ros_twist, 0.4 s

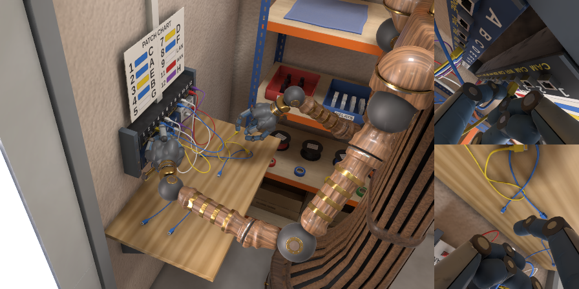R 544 -61 174, 61 7 -79, -5 100 6, 0, tips 0 21 148, 27 0 179, 0 -24 105, -27 0 179. L 789 221 314, 52 -85 0, 85 52 0, 0, tips 0 -21 149, 11 -2 178, 0 24 105, -11 -1 178. Base. Camera 265 1226 1254, 22 -72 -66, -94 -34 5

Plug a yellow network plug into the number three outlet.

right_twist: {linear: {x: 0.000, y: 0.000, z: 0.000}, angular: {x: 0.00, y: 0.00, z: 0.00}}
right_gripper: {position: 0.000}
right_thumb: {thumb_x: 0.000, thumb_y: -0.001, thumb_z: 0.004}
right_index: {index_x: 0.000, index_y: 0.000, index_z: 0.000}
right_middle: {middle_x: 0.000, middle_y: 0.000, middle_z: 0.000}
right_ring: {ring_x: 0.000, ring_y: 0.000, ring_z: 0.000}
left_twist: {linear: {x: -0.013, y: -0.002, z: 0.001}, angular: {x: 0.00, y: 0.00, z: 0.00}}
left_gripper: {position: 0.000}
left_thumb: {thumb_x: 0.000, thumb_y: 0.000, thumb_z: 0.000}
left_index: {index_x: 0.000, index_y: 0.000, index_z: 0.000}
left_middle: {middle_x: 0.000, middle_y: 0.000, middle_z: 0.000}
left_ring: {ring_x: 0.000, ring_y: 0.000, ring_z: 0.000}
cmd_vel: {linear: {x: 0.000, y: 0.000}, angular: {z: 0.000}}
